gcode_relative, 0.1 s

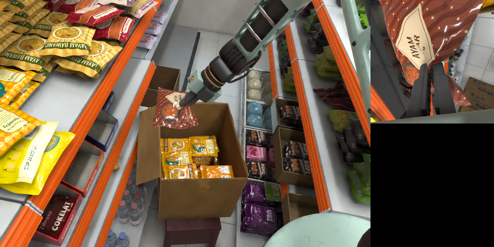R 341 -502 987, 56 11 -82, -81 -15 -57, 5. Camera 279 101 1543, 5 -70 -71, -98 -16 9

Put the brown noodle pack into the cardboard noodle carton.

G91 G1 X-7.5 Y-18.5 Z-20.7 A0.0 B0.0 C1.5 S5.4
